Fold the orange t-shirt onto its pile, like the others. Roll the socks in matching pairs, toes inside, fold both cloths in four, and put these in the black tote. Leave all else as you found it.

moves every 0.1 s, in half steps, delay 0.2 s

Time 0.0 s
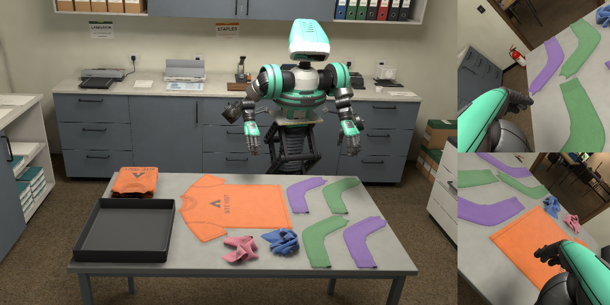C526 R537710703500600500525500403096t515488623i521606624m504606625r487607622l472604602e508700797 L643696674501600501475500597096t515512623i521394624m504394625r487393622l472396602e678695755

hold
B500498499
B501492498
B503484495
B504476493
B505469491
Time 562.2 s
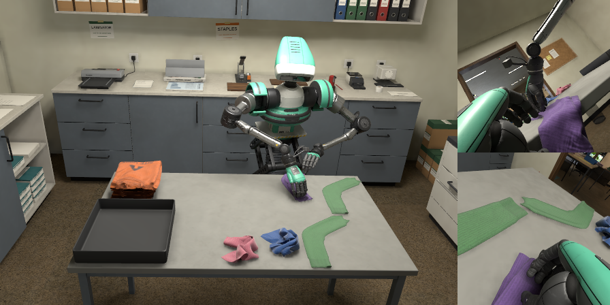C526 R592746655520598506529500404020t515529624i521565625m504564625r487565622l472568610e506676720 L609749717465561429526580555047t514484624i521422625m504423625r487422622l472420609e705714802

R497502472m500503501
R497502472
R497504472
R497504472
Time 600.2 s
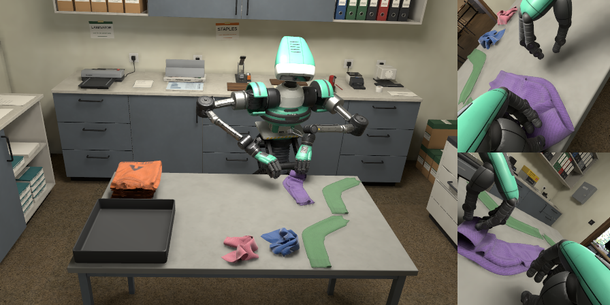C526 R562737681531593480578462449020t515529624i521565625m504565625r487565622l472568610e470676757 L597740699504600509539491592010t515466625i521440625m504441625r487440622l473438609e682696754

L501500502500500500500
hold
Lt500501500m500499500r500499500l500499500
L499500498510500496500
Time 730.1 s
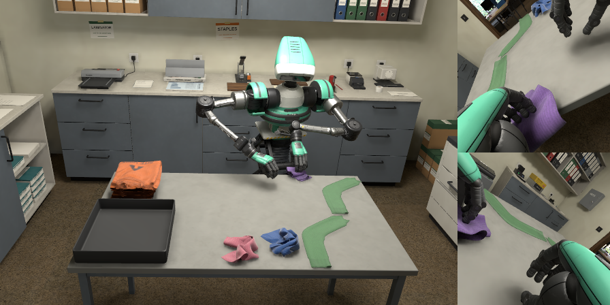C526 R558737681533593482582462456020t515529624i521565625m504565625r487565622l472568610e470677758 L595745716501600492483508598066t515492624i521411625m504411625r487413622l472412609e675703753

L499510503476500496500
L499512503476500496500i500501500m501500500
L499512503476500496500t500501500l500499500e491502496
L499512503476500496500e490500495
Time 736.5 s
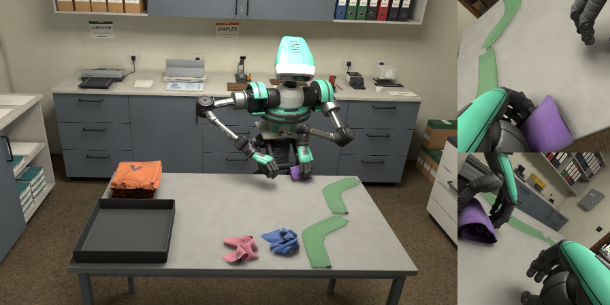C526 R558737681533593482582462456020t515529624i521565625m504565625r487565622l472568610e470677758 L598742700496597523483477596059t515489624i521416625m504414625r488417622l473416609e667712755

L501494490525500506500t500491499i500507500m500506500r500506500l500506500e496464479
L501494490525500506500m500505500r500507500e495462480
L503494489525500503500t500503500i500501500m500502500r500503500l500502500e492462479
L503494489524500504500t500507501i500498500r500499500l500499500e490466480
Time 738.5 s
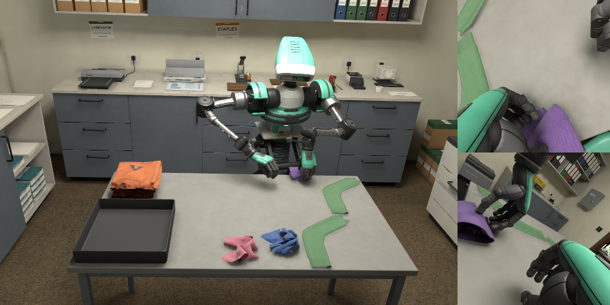C526 R558737681533593482582462456020t515529624i521565625m504565625r487565622l472568610e470677758 L599741696492588546485453587037t515478624i521426625m504425625r488426622l472424609e666699747

L499498498487500498500i500502500m500501500r500505500l500504500e511494503
L498494501479500496500t501490499i500505499m500502500r500505500l500505500
L500492504474500495500t500499500i500501500m500502500r500501500l500500499
L499494506472500496500t500496500i500504500r500503500l500504500
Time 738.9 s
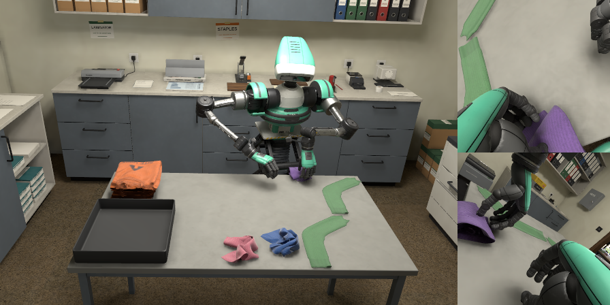C526 R558737681533593482582462456020t515529624i521565625m504565625r487565622l472568610e470676758 L599741695494593537484462591030t515475624i521431625m504429625r488432622l472430609e668699748

L499494506471500494500t499503501i500498501r500498500l500498500
L499494506471500494500
L500494504471500494500i500498500
L499494506472500496500
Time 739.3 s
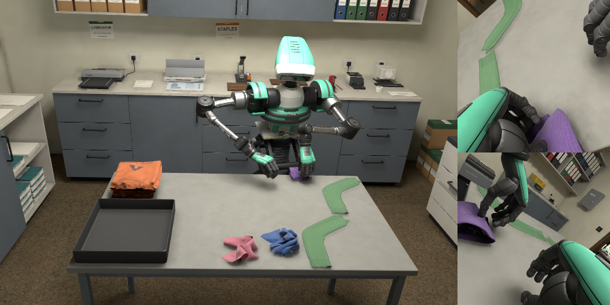C526 R558737681533593482582462456020t515529624i521565625m504565625r487565622l472568610e470677758 L599740695497598519483481597027t515473624i521433626m504431625r488433622l472431609e671699750

L500496507474500495500t500501500
L500496504472500493500t500502500i500499500m500499500r500499500l500499500
L500496504471500494500e509496504
L499496506472500496500i500498500r500498500l500498500
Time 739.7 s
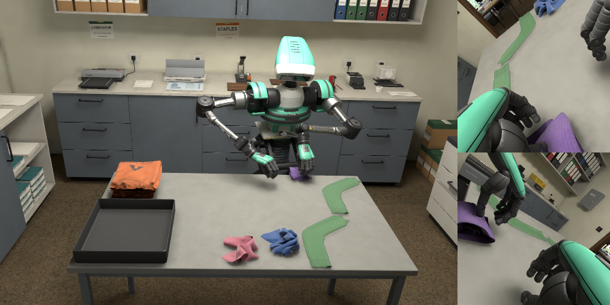C526 R558737681533593482582462456020t515529624i521565625m504565625r487565622l472568610e470677758 L599738695501600495483505598029t515475625i521431625m504431625r488431622l472429609e675700752

L499496506474500495500t500501500
L499498506476498496500t500502500i500498500m500499500r500498500l500498500
L499496503476498496500m500498500
L499496503478500495500
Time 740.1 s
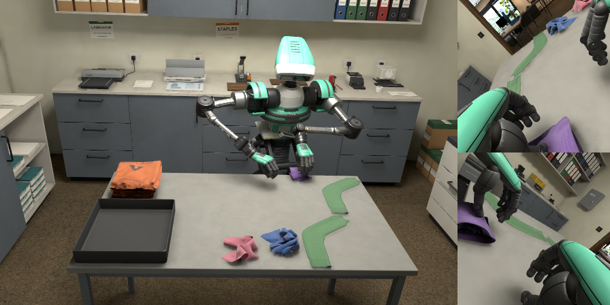C526 R558737681533593482582462456020t515529624i521565625m504565625r487565622l472568610e470676758 L599738695504597475483525595033t515477625i521429626m504430625r488429622l472427609e676700752

L500498500t500503500i500497500m500497500r500497500l500497500
L501500494503500501500t500502500i500498500m500498500r500498500l500498500
L504500491511500503500t500504500i500496500m500496500r500496500l500495500
L502500492511500503500t500502500i500499500m500499500r500499500l500499500
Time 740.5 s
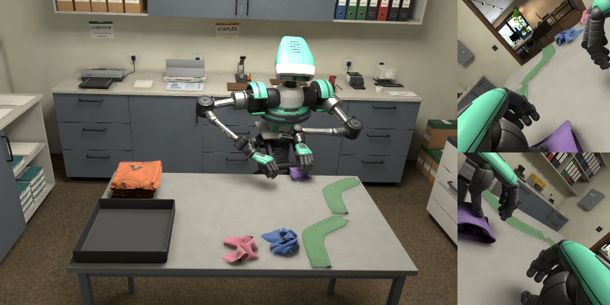C526 R558737681533593482582462456020t515529624i521565625m504565625r487565622l472568610e470676758 L599737695506594467484533593038t515480625i521427626m504427625r487426622l472424609e676701753

L502500492508500502500t500505500i500495500m500495500r500495500l500495500
L500500493508500502500t500501500i500499500m500499500r500499500l500499500
L500500493508500502500t500506500i500494500m500494500r500494500l500495500
L500500493507500500500t500501500i500499500m500499500r500499500l500499500e500490496
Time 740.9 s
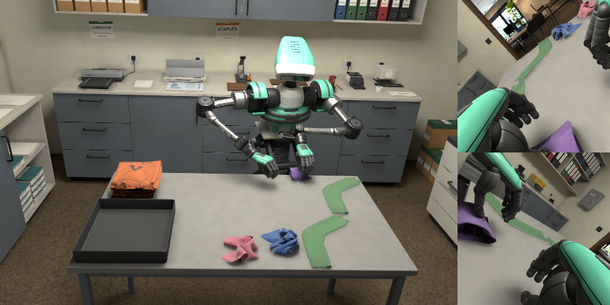C526 R558737681533593482582462456020t515529624i521565625m504565625r487565622l472568610e470676758 L600737693504597474483526595046t515483625i521423626m504423625r487422622l472420609e676700752

L502500492506500501500t500507500i500494500m500494500r500494500l500494500
L502500492506500501500t500501500i500499500m500499500r500499500l500498500
L503500493506500501500t500506500i500494500m500494500r500493500l501494500
L501500494506500501500t500505500i500495500m500495500
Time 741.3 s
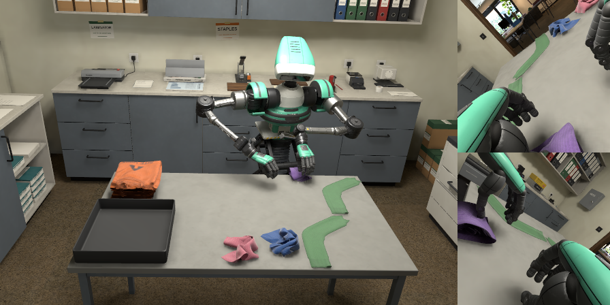C526 R558737681533593482582462456020t515529624i521565625m504565625r487565622l472568610e470676758 L600738691504598479483521596055t515488625i521418626m504418625r487418622l472415609e676699752

L501500494
Ll500499500
hold
hold
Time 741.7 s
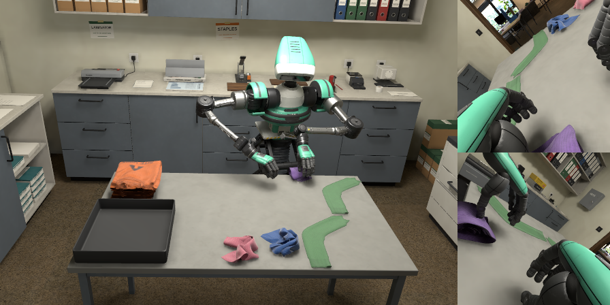C526 R558737681533593482582462456020t515529624i521565625m504565625r487565622l472568610e470676758 L600738691503598482483519597065t514493625i521414626m504413625r487413622l473411609e676699752

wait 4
L501500494502500499500i500499500r500502500l500502500
L503500489503500501500t501495500i500502500m500502500r500506500l500505500
L502500485506500501500t501499500i500501500r500501500l500499500
L502502485t501496500i500502500r500504500l499501499
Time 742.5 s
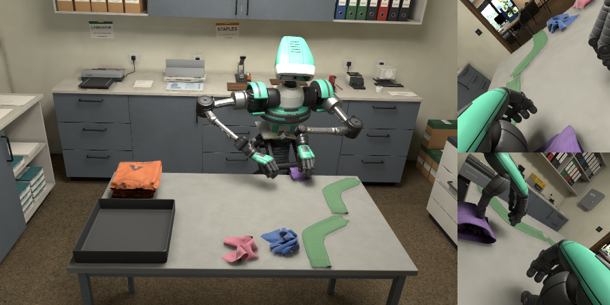C526 R558737681533593482582462456020t515529624i521565625m504565625r487565622l472568610e470676758 L600738689503598483483518597064t515493625i521413626m504414625r487415622l473416611e675699751

L502502485504500500500t501487499i500507500m500504500r500503500l499501498
L502502485506500501500t500496500i500504500m500504500r500503499l499499499
L502502485i500501500m500502500r500503500l500499498
L503502486504500502500t500495500i500504500m500504500r500506500l500504499
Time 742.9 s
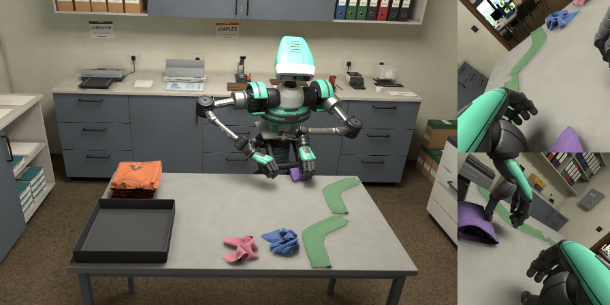C526 R558737681533593482582462456020t515529624i521565625m504565625r487565622l472568610e470676758 L601738686503599487483513598050t516483624i521419626m504418625r487419622l473418610e674698751

L505502485506500501500t500499500i500501500m501500500r500502500l500503500
L502502485506500501500t500495499i500503499m500501500r500503500l500504500
L502500485t499502500i500501500m500502500r500498500l500499500
L502500487499500498500t500501500i500502500r500500499l500501500
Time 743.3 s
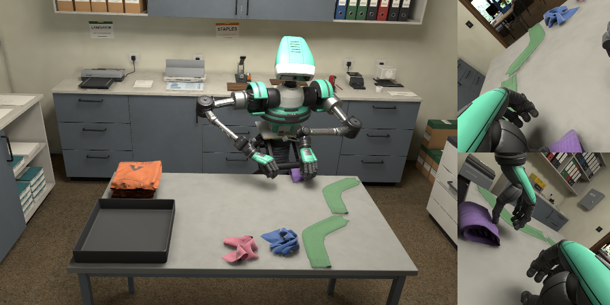C526 R558737681533593482582462456020t515529624i521565625m504565625r487565622l472568610e470676758 L601739683502599490482510598047t516483625i521421626m504420625r487423622l473420609e674698750

L504500488496500498500t500498500m500501500r500503500l500503500
L503500489t500492499i500504500m500501500l500504500
L503498489496500500500t500499500i500501500r500502500l500502500
L502498487t500495500i500504500m500503500r500503500l500504500
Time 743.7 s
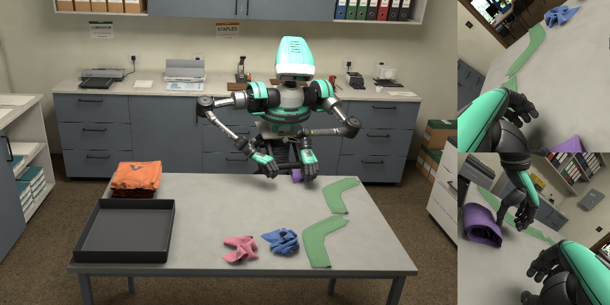C526 R558737681533593482582462456020t515529624i521565625m504565625r487565622l472568610e470676758 L602739680502599489483511598045t515482624i521423625m504421625r487424621l473422609e673698750

L503500486497500499500t500502500i500501500m500502500r500499500l500499500
L503500489497500499500t500499500i500502500m500501500r500502500l500502500
L501500490496500500500t500494499i500504499m500502500r500504500l500503500
L501500490496500500500t500501500i500501500m500500501r500501500l500501500
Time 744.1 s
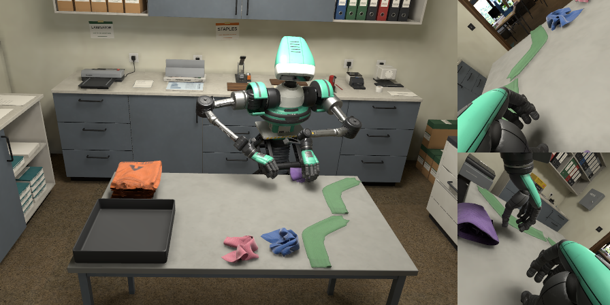C526 R558737681533593482582462456020t515529624i521565625m504565625r487565622l472568610e470676758 L602739677503599487483513598039t515479624i521426625m504424625r487426622l472424609e672698750

L502500492497500499500t500496500i500503500m500502500r500499500l500499500e501494497
Lt500504501i500499501m500502500
Li500499500
hold
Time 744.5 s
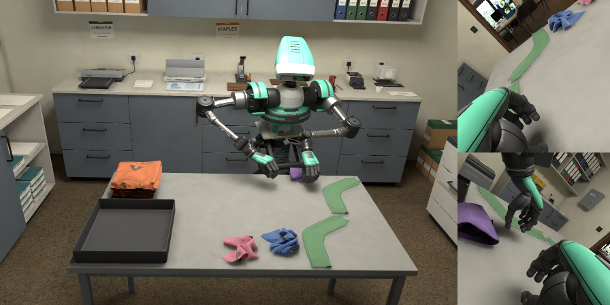C526 R558737681533593482582462456020t515529624i521565625m504565625r487565622l472568610e470676758 L603739676503599485483515597034t515476624i521429625m504425626r487427622l472425609e672698749

hold
hold
hold
L499482503507500500500t500501500i500499500r500499500l500499500
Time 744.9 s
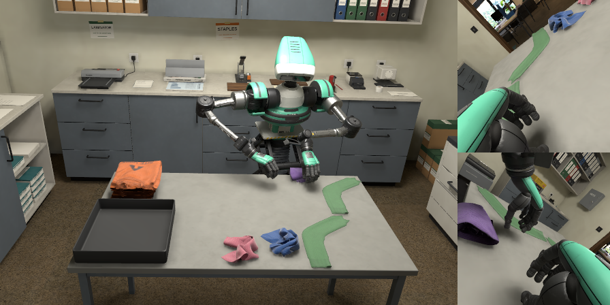C526 R558737681533593482582462456020t515529624i521565625m504565625r487565622l472568610e470677758 L603739676503599485483515597037t515479625i521427625m504427625r487427622l472425609e672697749

L499466506513500502500t500502500i500498500m500499500r500498500l500498500
L499458506515500502500
L500460507514500503500t500502500i500498500m500498500r500498500l500498500
L496474521
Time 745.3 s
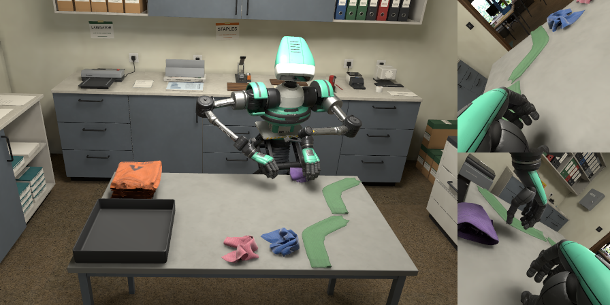C526 R558737681533593482582462456020t515529624i521565625m504565625r487565622l472568610e470677758 L603735676502600491483509598039t515480625i521426625m504426625r487426622l472424609e672696749

L494492536t500502500m500498500r500498500l500498500
L492502545i500499500e513502506
L492502545497500499500t500502500i500498500m500498500r500498500l500498500
L492500545m500499500
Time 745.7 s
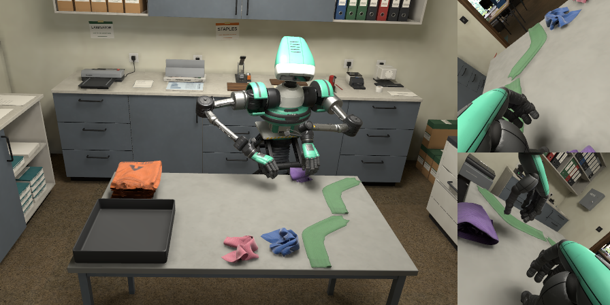C526 R558737681533593482582462456020t515529624i521565625m504565625r487565622l472568610e470677758 L601731683501600495482505598043t515482625i521424625m504424625r487423622l472421609e673694749

L492502545t500502500i500498500m500498500r500498500l500498500
L490502546499500498500m500499500r500499500
L490500546t500502500m500498500r500498500
L492500545i500499500m500499500r500499500l500499500
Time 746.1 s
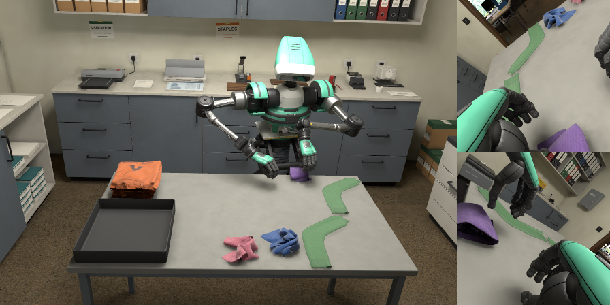C526 R558737681533593482582462456020t515529624i521565625m504565625r487565622l472568610e470677758 L600731692501600494482506598047t515484625i521422625m504422625r487422622l472420609e675695750

L492502545500500500500i500498500m500499500r500498500l500498500e507502503
L492502545497500499500t500501500m500499500r500499500
L492500545t500502500i500498500m500498500r500498500
L492500545r500499500l500499500
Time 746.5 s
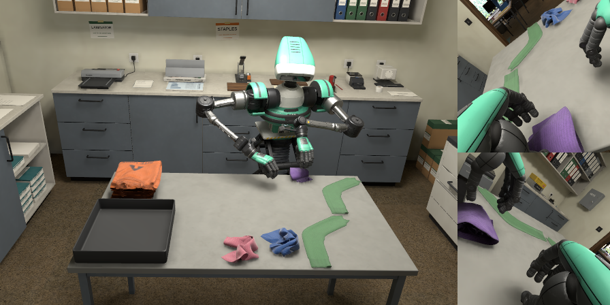C526 R558737681533593482582462456020t515529624i521565625m504565625r487565622l472568610e470677758 L598731701501600492482508598050t515485625i521421625m504421625r487420622l472418609e675697751

L493504542t500502500i500498500m500498500r500498500l500498500
L494518529t500503500i500497500m500497500r500497500l500497500
L497530514503500501500m500498500
L499536506506500501500t501504500i500496500m500496500r500496500l500497500
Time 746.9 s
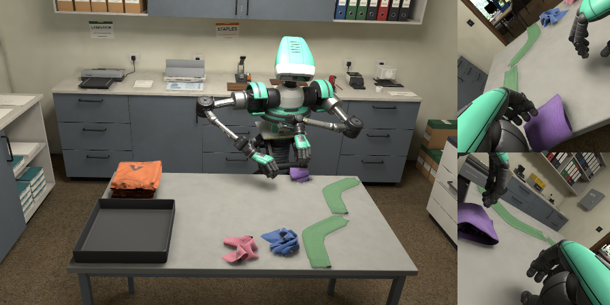C526 R558737681533593482582462456020t515529624i521565625m504565625r487565622l472568610e470677758 L597733711502600491482509598055t514488625i521418625m504418625r487418622l472415609e675699752

L499536503506500501500i500498500m500498500r500498500
L499532503i500498500m500498500r500498500l500498500e503506505
L499526503497500499500t500502500m500498500
L499522503494500499500r500499500
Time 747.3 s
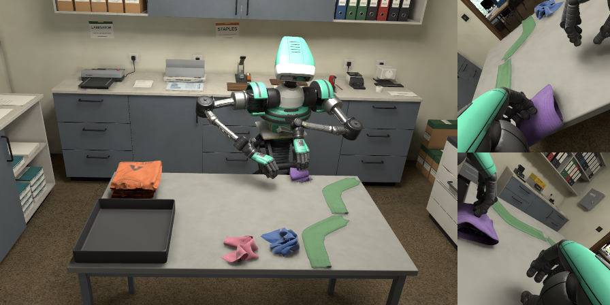C526 R558737681533593482582462456020t515529624i521565625m504565625r487565622l472568610e470677758 L596741712501600495482505598061t515491625i521415625m504415625r487415622l472412609e676702753

L500522504494502499500m500499500
L499514503i500499500
hold
L500504500i499499500
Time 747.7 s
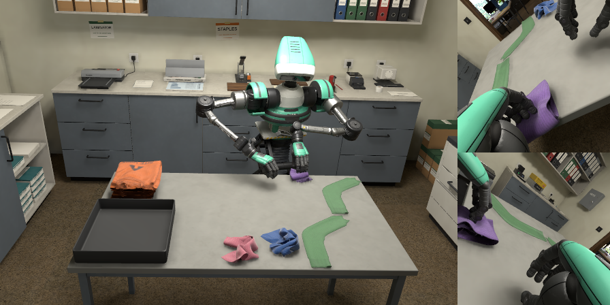C526 R558737681533593482582462456020t515529624i521565625m504565625r487565622l472568610e470676758 L596744712502600491483510598064t515493625i521414625m504414625r487414622l472412609e676703754

hold
hold
Lm501499500
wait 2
Li501500500
hold
L499506503497498499500t500499499i500501500r500503500l501503500
L500510507486498497500t500494500i500504500m500502500r500506500l501506500
L498514513478500495500t499500500i500501500m499500500r500502500l500501500
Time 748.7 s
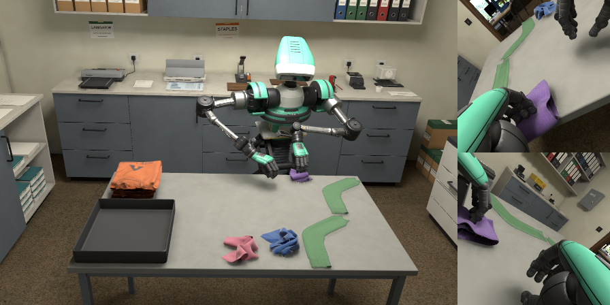C526 R558737681533593482582462456020t515529624i521565625m504565625r487565622l472568610e470677758 L596744712502599490483510598064t515493625i521414625m504414625r487414622l472412609e676703754

L497514514474500495500t499500500i500502500m500502500r500499500
L496514517474500495500t500501500
L498516515474500495500e492506498
L498516513474500495500i500502500m500500501r500502500l500502500e491504496
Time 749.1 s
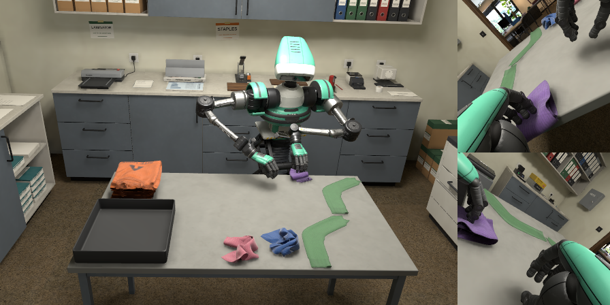C526 R558737681533593482582462456020t515529624i521565625m504565625r487565622l472568610e470677758 L596746713505597475483525595062t515491624i521414625m504414625r487416622l472414610e675705754

L499512506476500496500t501494500i500504500m500501500r500504500l500504500
L499512503476500496500t500499500i500503500m500502500r500501500l500500499
L500512500476500496500t500497500m500501500r500503500l500502499
L502512499478500495500t500493499i500506500m500503500r500503500l500502500
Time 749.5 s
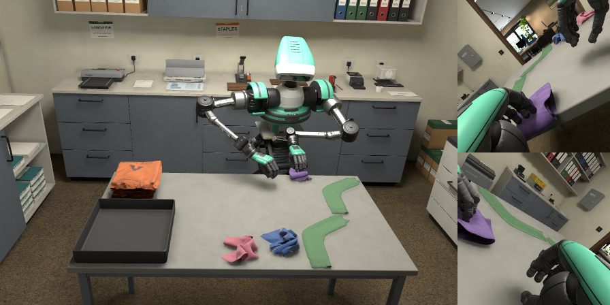C526 R558737681533593482582462456020t515529624i521565625m504565625r487565622l472568610e470677758 L596748715508590456484544588061t515490624i521414625m504413625r487417622l472416610e673706754

L501512497478500495500t500501500i500504500m500504500r501500500l500499500
L501510497476500496500t500495500i500505500m500502500r500502500l500501500
L502508496479500496500t500501500i500502500r500501500l500501500e491518505
L501506494479500496500t500498500i500506500m500505500r500504500l500504500e495526515
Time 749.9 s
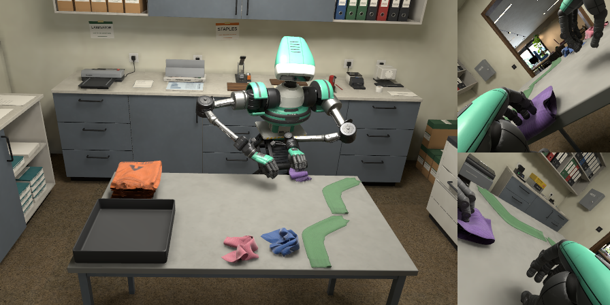C526 R558737681533593482582462456020t515529624i521565625m504565625r487565622l472568610e470677758 L596749714511580441486560579054t515484624i521416625m504415625r487419622l472417609e670708753

L500506493479500496500e498532520
L502504492476500496500t500497500i500506500m500505500r500505500l500504500e496530521
L503506493476498496500i500505500m500505500e496532521
L503506493474498495500t500496500i500505500m500505500r500504500l500504500e494530520
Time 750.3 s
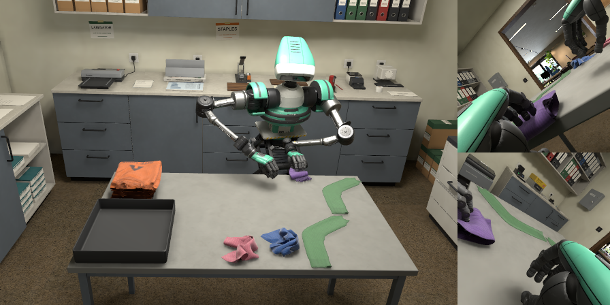C526 R558737681533593482582462456020t515529624i521565625m504565625r487565622l472568610e470677758 L596750713512569429488572568050t515484624i521419625m504419625r487422622l472420609e669712756

L502508492471500494500i500505500m500505500e492532521
L501508494474500495500m500505500e493526519
Lt500497500i500502500m500501500r500503500l500502500e495514510
Lt500489498i500506499m500503499r500503500l500503500
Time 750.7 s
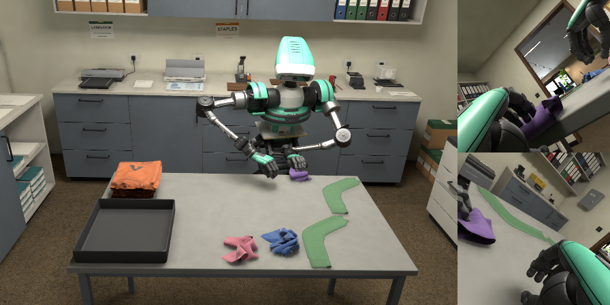C526 R558737681533593482582462456020t515529624i521565625m504565625r487565622l472568610e470677758 L596750711515553416491585552042t515480624i521423625m504424625r487426622l472424609e668719760

Lt499500500i500503500m500502500r500501500l500499500
Lt500496499i500504500m500503500r500503500l500502500
Lt500505501i500502500r500499500l500498500
Li500503500
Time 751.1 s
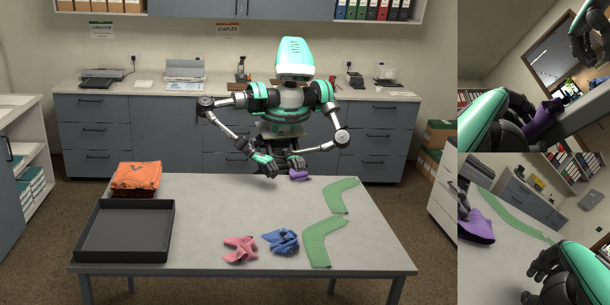C526 R558737681533593482582462456020t515529624i521565625m504565625r487565622l472568610e470677758 L596750711515547413492588547033t515474623i521425625m504425625r487428622l472426609e667720761

Lt500504501r500498500
Li500503500
Li500504500m499503500
hold
Lt500497500i500505500m500505500r500503500l500503500
L501500497503500501500t500495499i500503499m500502499r500506500l500506500e504504507
L501496497506500501500t500499500i500502500m500502500r500503500l500502500e509508511
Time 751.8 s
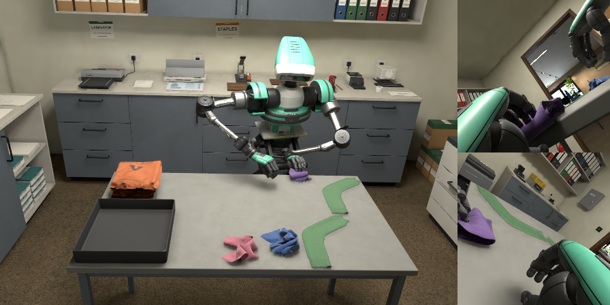C526 R558737681533593482582462456020t515529624i521565625m504565625r487565622l472568610e470677758 L596750711515547413492588547038t515479625i521426626m504426626r487426622l472425609e667720761

L502496499508500502500t500497500i500506500m500506500r500504500l500503500e510508513
L502496499508500502500t501493499i500506499m500503499r500504500l500503500e510508513
L501496497510500501500t500501500i500502499m500502499r500501500l500501500
L501496497510500501500t500497500i500506499m500506499r500504500l501503500e507508512
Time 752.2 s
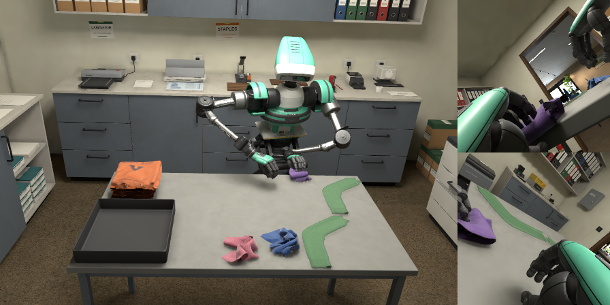C526 R558737681533593482582462456020t515529624i521565625m504565625r487565622l472568610e470677758 L596749711515551415491586550031t515475624i521429626m504429626r487431622l472429609e669722764

Li500505500m500505500
Li500504500l500503500
Lt499500500i500503500m500502500
Lt501489497i499507498m501504499r500504499l500503500
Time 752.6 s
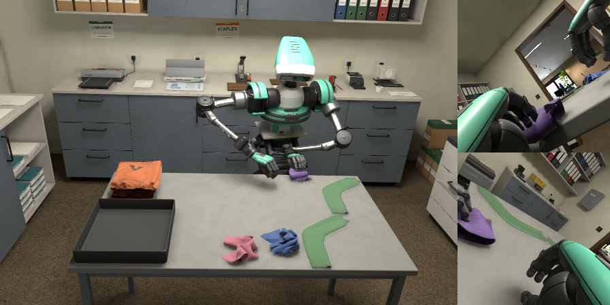C526 R558737681533593482582462456020t515529624i521565625m504565625r487565622l472568610e470677758 L596749711514555417490584554025t515471624i521431626m504432626r487434622l473433609e670723765

Lt502478492i499513496m501507497
Lt503471489i499517495m501510497
Lt502478490l500501500
Lt502481492l500501500
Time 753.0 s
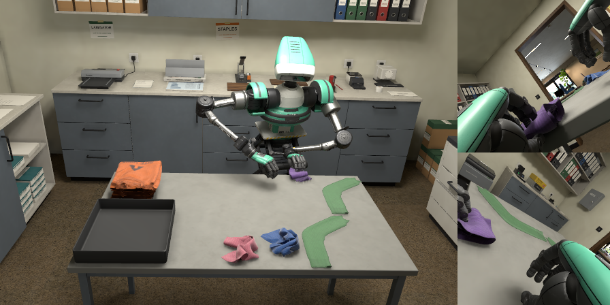C526 R558737681533593482582462456020t515529624i521565625m504565625r487565622l472568610e470677758 L596749711514554417491584554013t516461621i521433625m504434625r487436622l473436609e670723765

Li500518495m500510497r501503500l500502500
Lt502482492r501504500
Lt502481491i499519494l500502500
Li499519494m500511496r500504499
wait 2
Lt502480491i499519494l500501500
L503502501
L502496499507500500500
L502488496515498502500i499520494e509506511
